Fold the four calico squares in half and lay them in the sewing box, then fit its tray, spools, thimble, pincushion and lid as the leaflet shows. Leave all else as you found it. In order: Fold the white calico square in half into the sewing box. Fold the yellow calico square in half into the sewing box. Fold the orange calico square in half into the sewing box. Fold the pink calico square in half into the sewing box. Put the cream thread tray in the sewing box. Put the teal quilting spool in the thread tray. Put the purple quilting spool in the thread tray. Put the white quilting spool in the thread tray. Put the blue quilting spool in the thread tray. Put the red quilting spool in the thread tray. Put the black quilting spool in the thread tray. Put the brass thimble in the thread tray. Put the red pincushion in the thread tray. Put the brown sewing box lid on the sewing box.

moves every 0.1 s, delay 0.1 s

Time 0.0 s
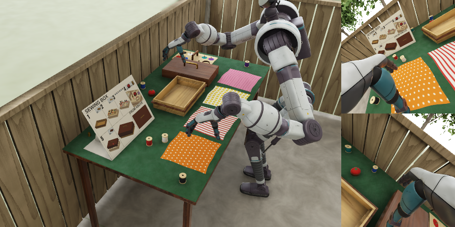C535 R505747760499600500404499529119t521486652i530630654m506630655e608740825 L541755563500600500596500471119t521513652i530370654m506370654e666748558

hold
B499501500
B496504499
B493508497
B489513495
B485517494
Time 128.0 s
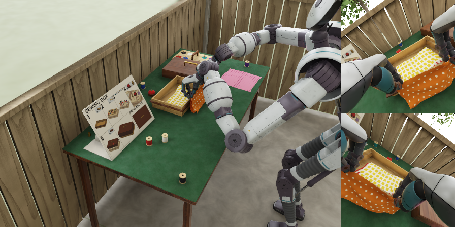C535 R550760705499600497411500545000t521542653i531560654m506557653e670701763 L529761665502600503589499455000t520449653i531438654m506439654e584759553

R484506508 L483507508
R484505509 L483505509
R483504509 L483504509
R482504509 L482504509
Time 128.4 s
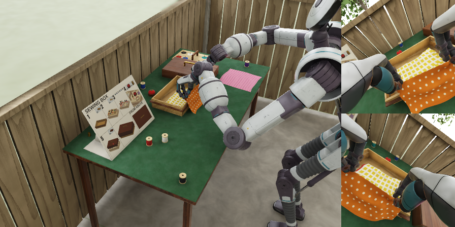C535 R542763709499600497411500545000t521542653i531560654m506557653e666702761 L521763668502600503589499455000t520449653i531439654m506439654e583757557

R482504509e490499495 L482504509
R482503509e490498496 L482504509
R482503510e490499495 L482504509
R483506509 L483505508
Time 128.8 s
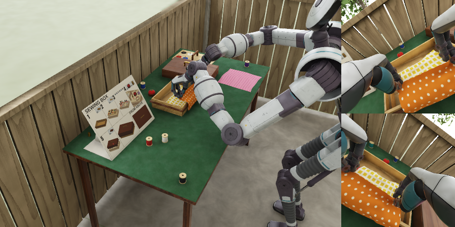C535 R534764713499600496411500545000t521542653i531560654m506557653e662702759 L513765672502600503589499455000t520449653i531439654m506439654e580755562

R483505509 L483504509
R484507509 L484507508
R483507509 L484508508
R483508508 L483508508
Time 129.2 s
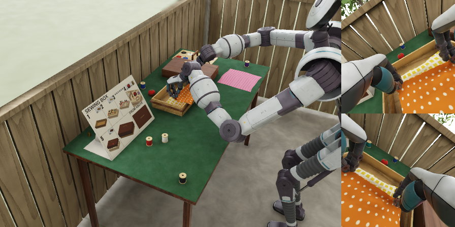C535 R527767717499600496411500545000t521542653i531560654m506557653e657703756 L506768676502600503589499455000t520449653i531439654m506439654e579753566

R484509508 L484509508
R485509508e490501494 L485510508
R486510508 L486511507
R488509507 L487511505
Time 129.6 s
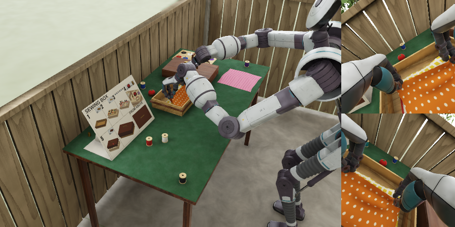C535 R520771720499600496411501546000t521542653i531560654m506557653e653705753 L499772680502600503589499455000t520449653i531439654m506439654e577751571

R491509504 L490509505
R494506503 L494506503
R496503502 L496503502
R498501501
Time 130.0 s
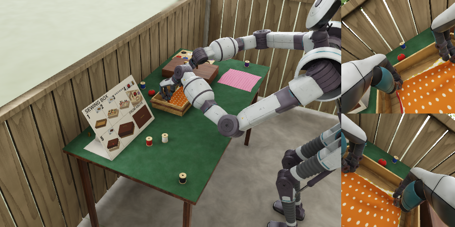C535 R516774722499600496411500545000t521542653i531560654m506557653e650706751 L495775681502600503589499455000t520449653i531439654m506439654e577750573

hold
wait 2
Rt502518494i497489495m501499498 Lt503481493i498512495m501504498
Rt501508497i498502499m500508500 Lt502495497i499499499m500495499
Rt501497500i499515501m500519502 Lt501510499i500487500m500485500
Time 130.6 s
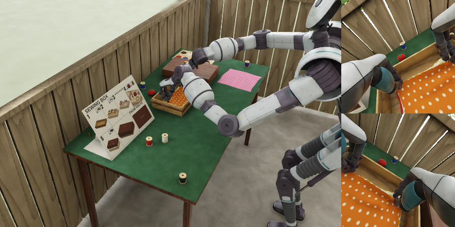C535 R516775722498600497411500545000t521543653i531560654m506558653e650706750 L495775682502600503589500455000t520449653i530438655m506439654e577750574

Rt501492501i501518501m500515501 Lt502516500i500483501m500482501
Rt501490502i500517500m500514501 Li500485501
Ri500508500 Li500493500
Rt500498500i500502500
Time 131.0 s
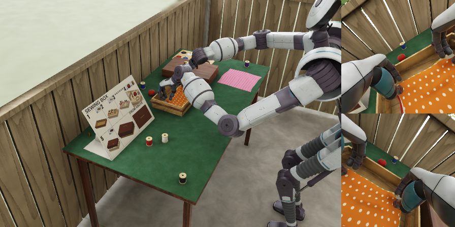C535 R516775722498600497411500545019t521537653i530578655m506576654e650706750 L495775681502600503589500455020t522462653i530422655m506421654e577750573

hold
R500498500m500501500 L500498500i500499500m500499500
R500494500 L500494499
R501489500t500498500i500502500m500502500 L501488498499500500500t500502500i500498500m500498500
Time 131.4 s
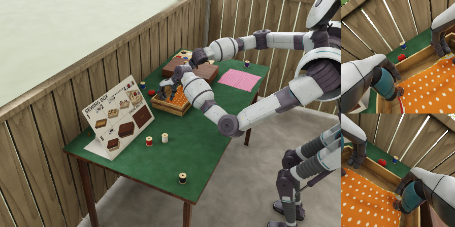C535 R516774722498600496411500545024t521536653i530581655m506580655e650706750 L495775681502600503589500455024t522465653i530420655m506419655e577750573

R503485500501499500500 L503482498i500498500e494493498
R507481501t500497500i500503500m500503500 L508479498t500503500i500497500m500497500e495495497
R513480500t500497500i500503500m500503500 L514479498t500503500i500497500m500497500e498498496
R521481500500500499500t500497500 L521481498499500500500t500503500i500497500
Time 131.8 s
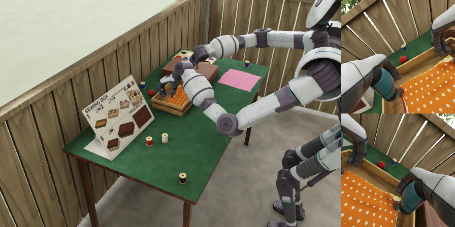C535 R517768722498600497411499545029t521533653i530583655m506583655e651703752 L496768680501600503589500455029t522467653i530418655m506417655e575748573

R526481500501500499500t500496500i500504500m500504500e518488514 L525481499t500504500i500496500m500497500
R529485501i500502500m500502500e521489515 L527486500499500500500
R529490502500500499500t500496500i500504500m500504500 L527490500t500504500i500496500m500496500
R527495504 L526495501499500500500
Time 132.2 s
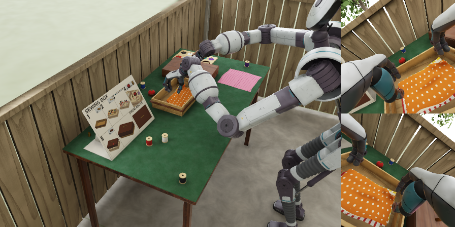C535 R526761722498600499411499545036t521530653i530586655m506586655e659699758 L505761680501600502589500455036t521470653i530414655m506414655e576750571

R525497505 L524497504
R525498507500500499500 L524498506m500499500
R525498509 L524498507
R525498510 L525498509499500500500
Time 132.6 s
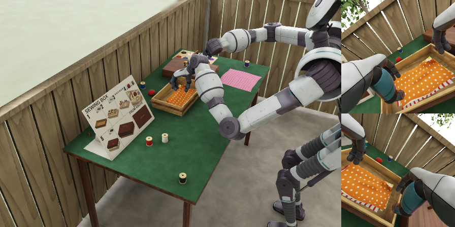C535 R539759725499600499411499545042t521527653i530589655m506589655e669698763 L517759681500600502589500455042t521473653i530410655m506411655e579753571

R525499511500500499500e523493510 L525498511
R525499513t500499500i500501500m500501500 L525499513t500501500i500499500
R525499514 L525500514e504501511
R525499515 L525499516
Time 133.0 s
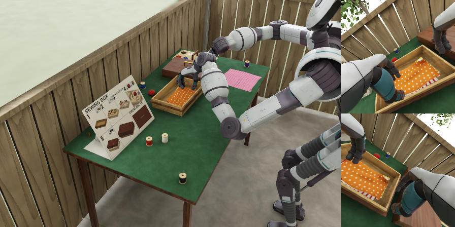C535 R550758730499600500411499545042t521527653i530590655m506590655e680696767 L528758686500600501589501455043t521473653i530410655m506410655e581755574

R526499517 L525498517499500500500
R526500518t500499500 L526500518m500499500e500498514
R526499519 L526499520e493491511
R525499521500500499500 L525499522e490487511
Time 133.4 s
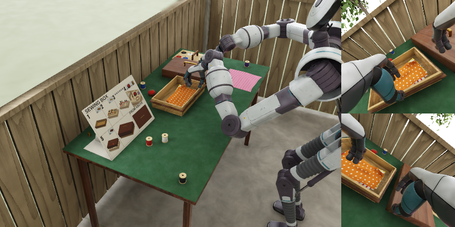C535 R562757737499600500411499545044t521526653i530590655m506590655e692694771 L539758693500600500589500455044t521474653i530410655m506410655e583755580

R525499523 L526499524e487482512
R524500522i500501500m500501500 L524500523t500501501i500499500e485480511
R521500520 L520499520e486481511
R515500515 L515500515t500501500e491486510
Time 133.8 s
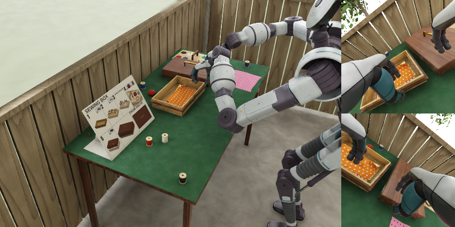C535 R572757746500600500411500545044t521526653i530591655m506591655e705691773 L550757703500600500589500455045t521475653i530409655m506409655e577748584

R509500510 L509500510
R504500505 L505500505
R502500502 L502500502
L500500501500500500500
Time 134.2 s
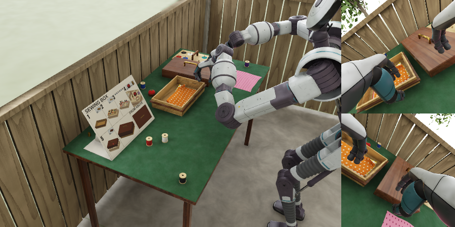C535 R577757751500600500411500545045t521525653i530591655m506591655e711690773 L555758707500600500589500455046t521475653i530409655m506409655e575745588

R500500500 L500500500
hold
R502500502t501496501i500503500m500503500 L502500502t500496500i500504500m500504500
R507500505 L506500505t500495500i500506500m500505500
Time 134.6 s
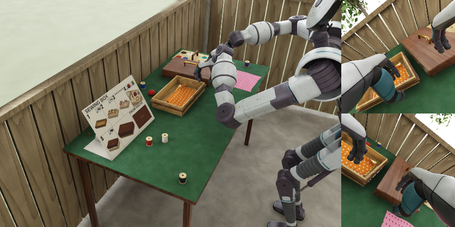C535 R577757751500600500411500545045t521525653i530591655m505591655e711690773 L555758708500600500590500455046t521475653i530409655m506409655e576745588

R513500509t500497500 L512500509t500495500
R520501514500501500500 L519500514500501500500
R525501518 L524500518t501492499i500506499m500503499
R529501520500501500500 L527501520500501500500t500499500i500501500m500501500e508500520
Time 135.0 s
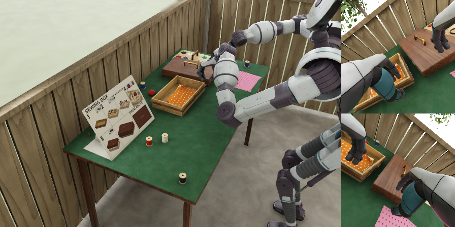C535 R584757756500600500411500546052t521522653i530594655m505594655e717689774 L561758712500600500589500455035t521470653i530415655m506414655e577745592

R530501520500502500500 L528503520499502500500i500499500e508499520
R529502519 L527503520m500499500e510501521
R529504519500501500500 L527504520500501500500e511502520
R529504518499501500500 L526504519500501500500
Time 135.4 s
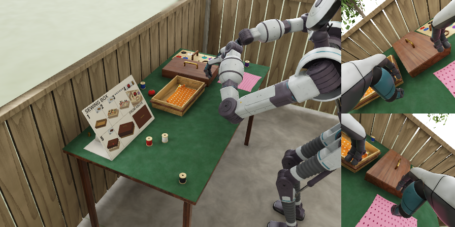C535 R596758765500600500412500547052t521522653i530594655m505594655e731685773 L573759721500600499588499453033t521469653i530415655m506415654e581746601

R528504517499502500500 L526504517500502500500
R527504516 L526506516
R526504516500501500500 L525506516501501500500
R525505515500502500500 L524506515501502500500e501493513
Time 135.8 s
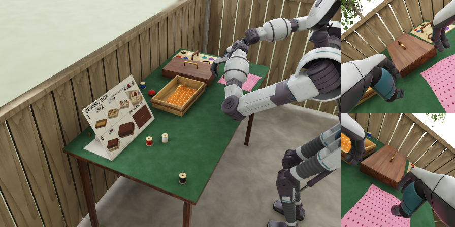C535 R609760772500600500413500549052t521522653i530594655m505594655e743681771 L585761729500600499587499451034t521469653i530415655m506415654e587747609

R525506514 L524507514500502500500e492483511
R524506513500501500500 L522507513e491481511
R524506512499501500500 L522508513500501499500e494484512
R524506511499502500500 L523509512500502499500e495486511
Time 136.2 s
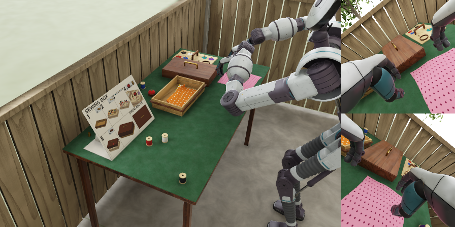C535 R619762778500600500414500551052t521522653i530594655m505594655e753677768 L595764735500600499586500450034t521469653i530415655m506415654e586742614

R523505511 L522508511e496485511
R522506510 L521510510e497485511
R522507509500501500500 L520514509e496485511
R521509508499501501500 L520519509500501500500e495483511
